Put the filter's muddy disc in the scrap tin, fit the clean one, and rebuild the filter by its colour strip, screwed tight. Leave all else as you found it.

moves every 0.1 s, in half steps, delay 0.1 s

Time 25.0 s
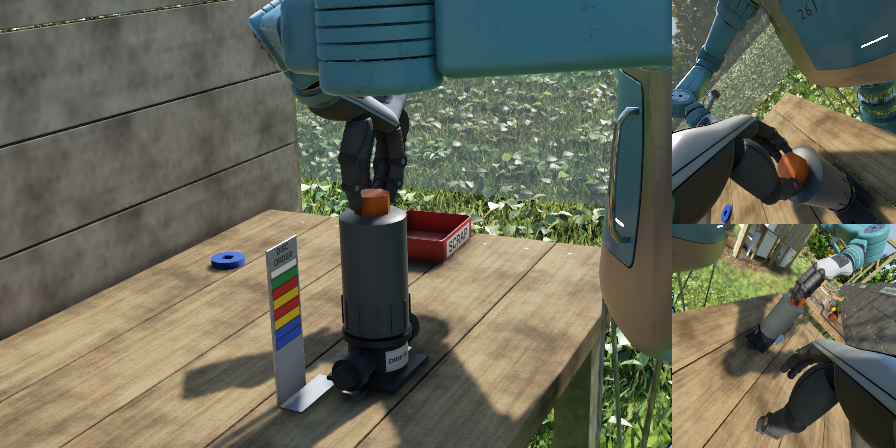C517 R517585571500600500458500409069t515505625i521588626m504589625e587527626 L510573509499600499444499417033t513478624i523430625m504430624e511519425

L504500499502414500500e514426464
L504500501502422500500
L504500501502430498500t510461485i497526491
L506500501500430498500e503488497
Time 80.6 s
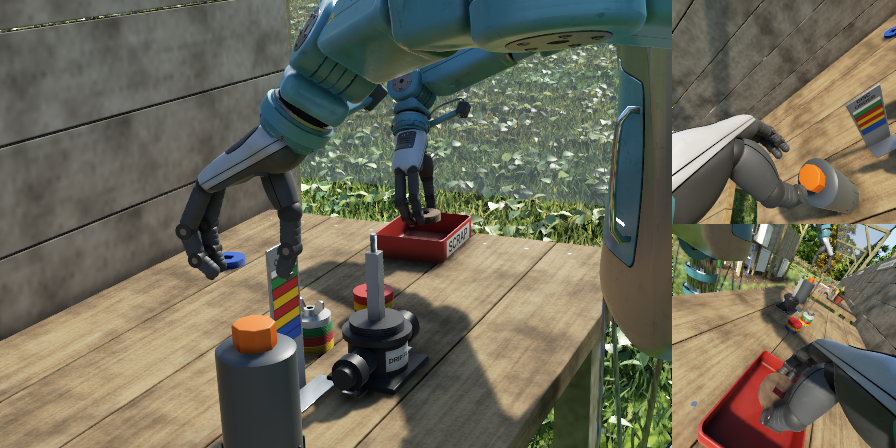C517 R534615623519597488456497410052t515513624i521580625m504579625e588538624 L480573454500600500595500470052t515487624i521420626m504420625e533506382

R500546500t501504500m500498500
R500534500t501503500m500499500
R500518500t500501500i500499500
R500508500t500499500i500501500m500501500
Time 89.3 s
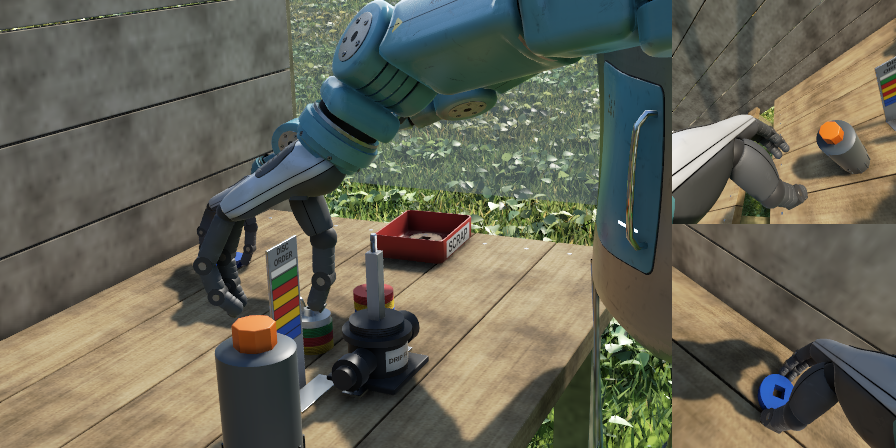C517 R452625613488597480409497541051t515513625i522579626m504580625e547556597 L488573433500600500599500487052t515487624i521420626m504420625e552506371

Rt501508499i499497499m500501499
Rt501510499i499494499
Rm500499500
Rt500510499i500491499m500496500
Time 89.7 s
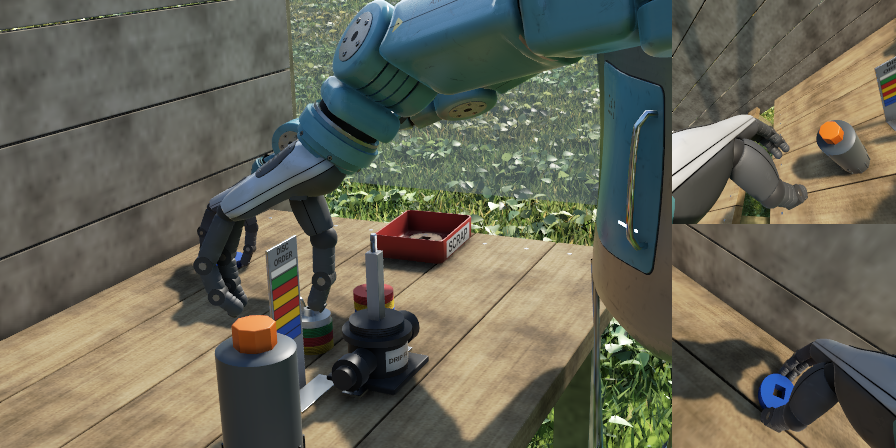C517 R452625613488597480409497541051t515514624i521580625m504581624e547556597 L488573433500600500599500487052t515487624i521420626m504420625e552506371

hold
hold
R502478500t500508499i500493499
R503454497t500506500i500494500m500498501
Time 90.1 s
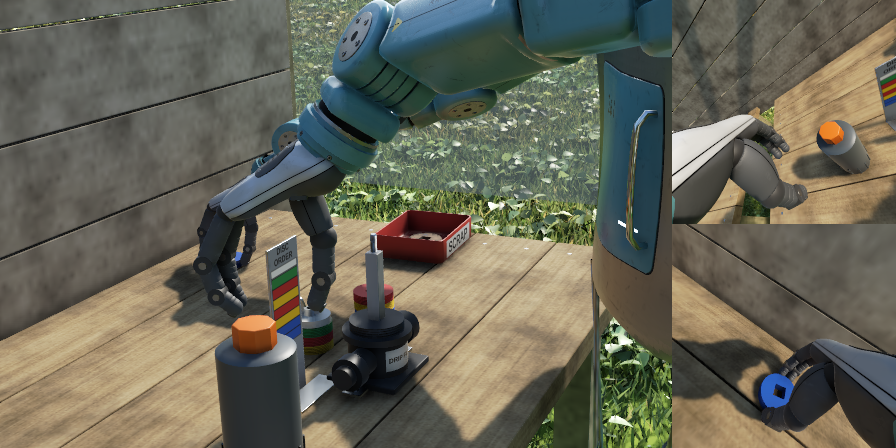C517 R452625613488597480409497541050t515515624i521579625m504580625e547556597 L488573433500600500599500487052t515487624i521420626m504420625e552506371

R512436491500494500500i500495500
R526436480500486500500t500505500i499496500m500499500
R547446465500474500500
R566456448500462500500t501505500e567470559
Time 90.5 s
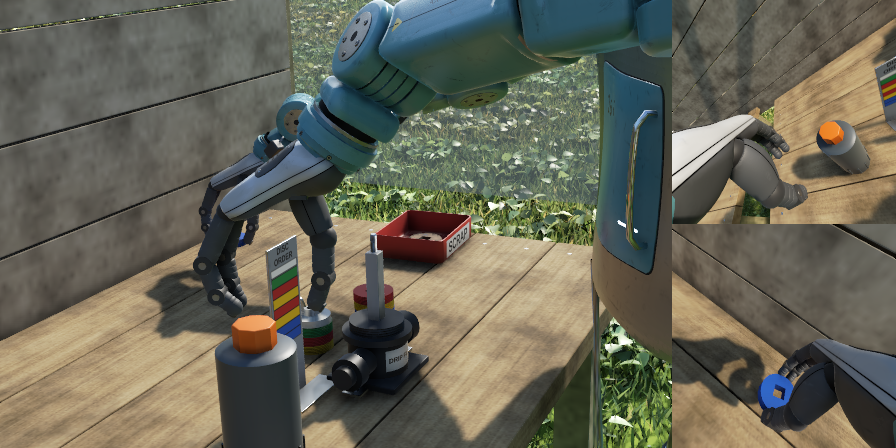C517 R455614611489597480407497537051t515514624i522579626m504580626e554553605 L488573433500600500599500487052t515487624i521420626m504420625e552506370

R577464440498456498500t501504500
R577468440498458498500i500497500
R562476449498464498500
R547482463498474500500
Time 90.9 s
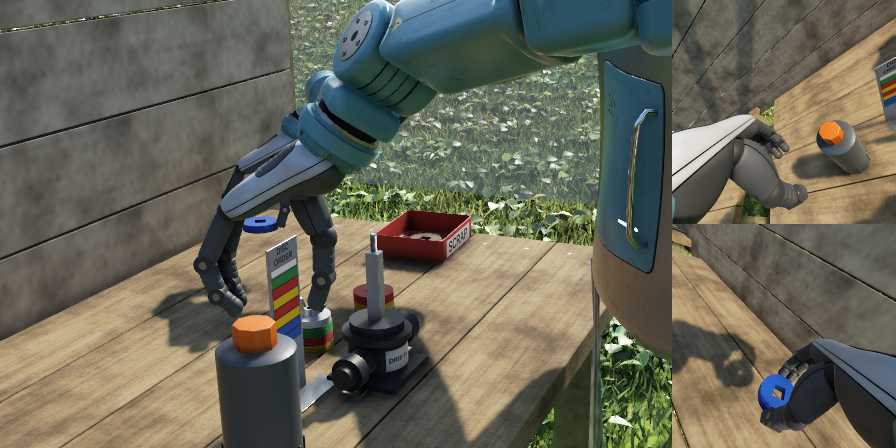C517 R470606600495597478401498510051t515513625i521579626m504580625e567547616 L488573433500600500599500487052t515487624i521420626m504420625e552506371

R524490480498484500500
R509496494
hold
Rt500504499
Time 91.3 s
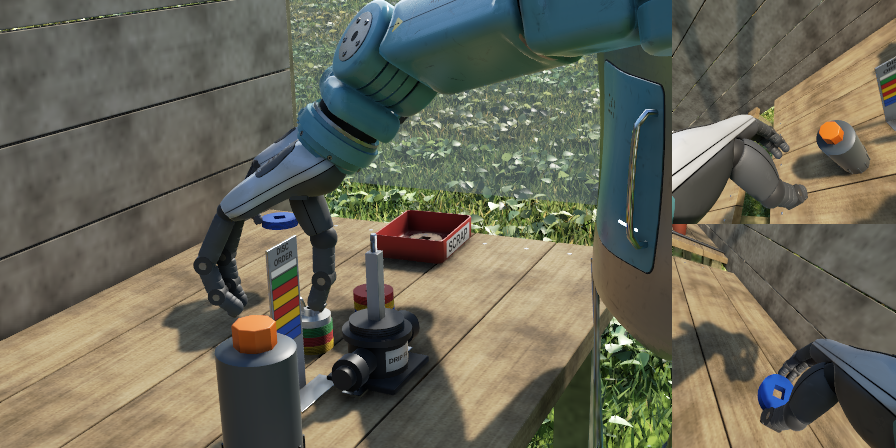C517 R476603595498597477400497497051t515513625i521579626m504580625e571544619 L488573433500600500599500487052t515487624i521420626m504420625e552506371

R500500500
hold
hold
R498500498
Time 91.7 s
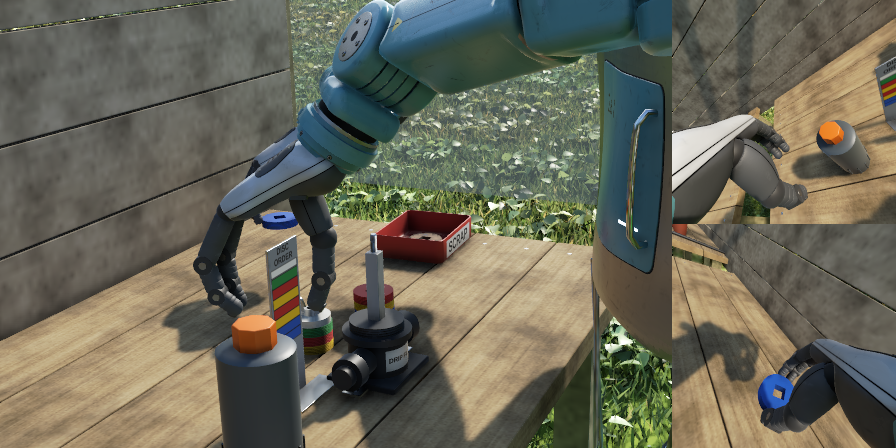C517 R476603595498597477400497497051t515513624i521579626m504580625e571544619 L488573433500600500599500487052t515487624i521420626m504420625e552506371

hold
hold
hold
B500500495
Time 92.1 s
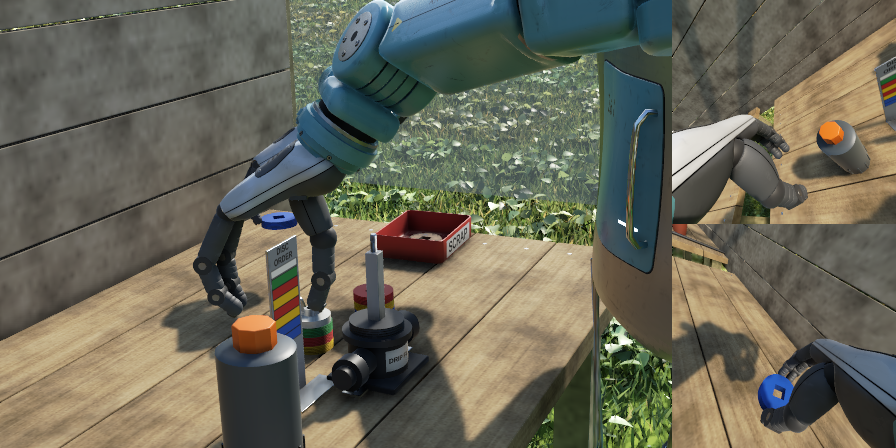C517 R476603594498597477400497497051t515513624i521579626m504580625e571544619 L488573433500600500599500487052t515487624i521420626m504420625e552506371

B499499481
B498498463
R501500504 B498498451
B498498450
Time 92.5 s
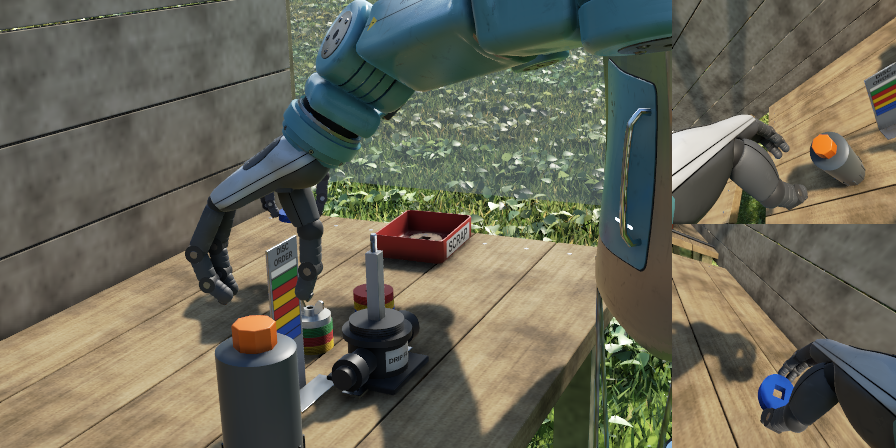C517 R485603605496597477400497504051t515513624i521579626m504580625e578544621 L484573443500600500598500480052t515487624i521420626m504420625e546506374

B498498460
B499499478
hold
hold
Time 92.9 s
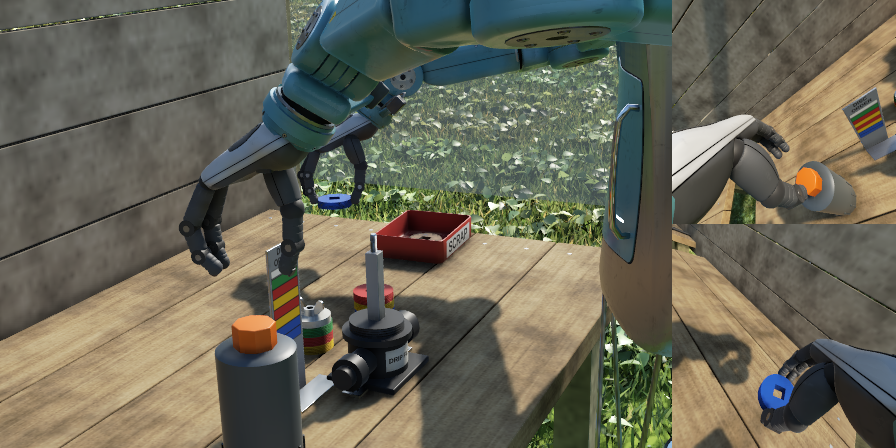C517 R497603618494597477401497514051t515513624i521579626m504580625e595544625 L481573456500600500595500470052t515487624i521420626m504420625e533506384

hold
hold
hold
hold
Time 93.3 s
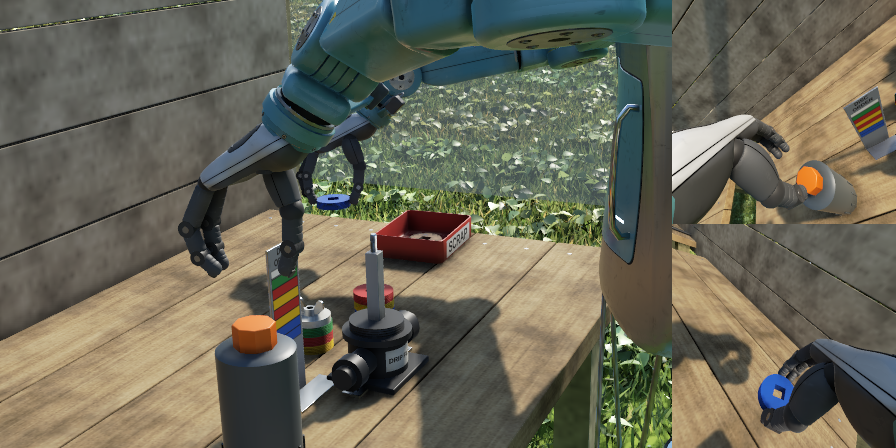C517 R497603617494597477401497514051t515513624i521579626m504580625e594544625 L481573456500600500595500470052t515487624i521420626m504420625e534506383

R499498496
R503492479500494500500
R507484457500488500500
R509476430500480500500
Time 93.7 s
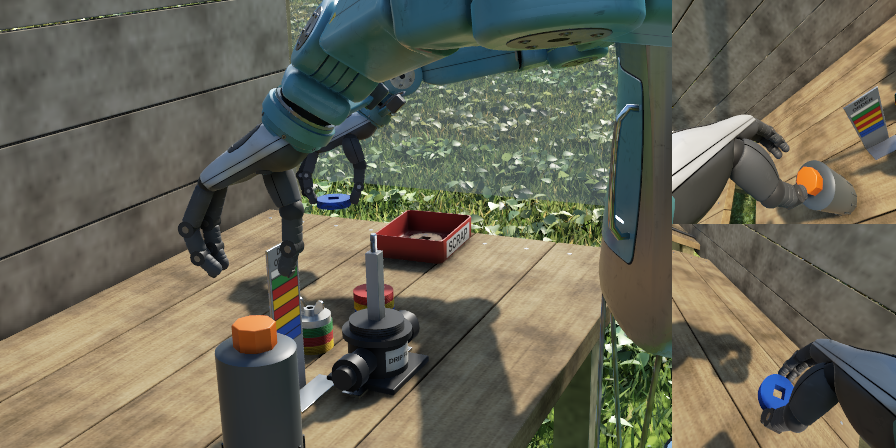C517 R497602614495597477401497511051t515513624i521579626m504580625e595544625 L481573456500600500595500470052t515487624i521420626m504420625e534506383

R508470410500476500500
R510468399500472500500
R512468397500472500500
R512468397498472500500
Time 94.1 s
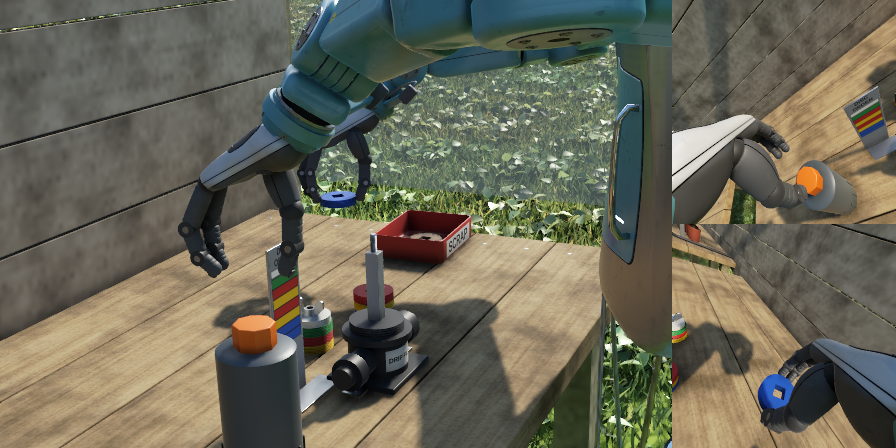C517 R499596596499597477400497494051t515513624i521579626m504580625e594543625 L481573456500600500595500470052t515487624i521420626m504420625e534506383

R512468397498472498500
R512466397500472498500
R512466397500472500500
R511468395498472500500
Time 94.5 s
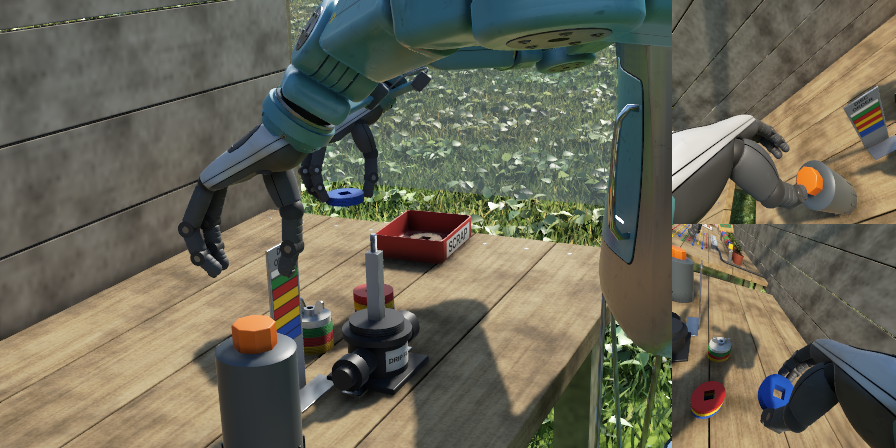C517 R502589574504597477403498474051t515513624i521579626m504580625e590546623 L481573456500600500595500470052t515487624i521420626m504420625e534506383

R511470395498472500500
R512468397500472500500
R512466397500470500500e440510470
R514468396500470500500e437508465
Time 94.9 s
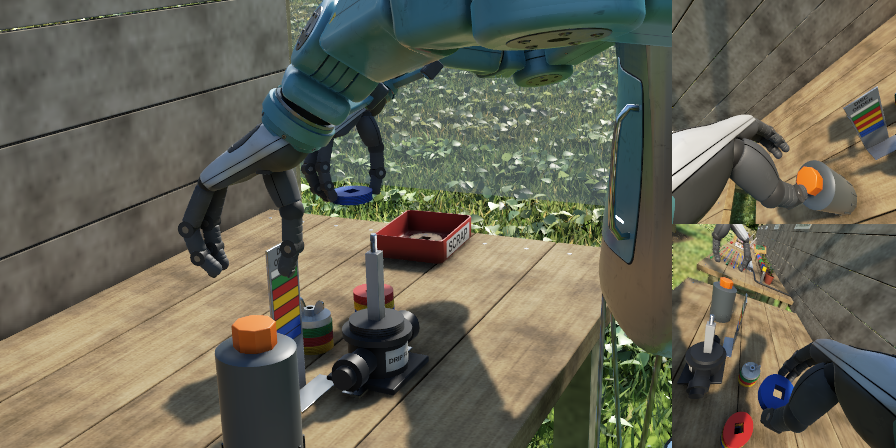C517 R505582552508597478411497455051t515513624i521579626m504580625e580550618 L481573456500600500595500470052t515487624i521420626m504420625e533506383

R512470397500472500500e433508458
R511474395498472500500
R511480393498472498500
R513490395500472498500
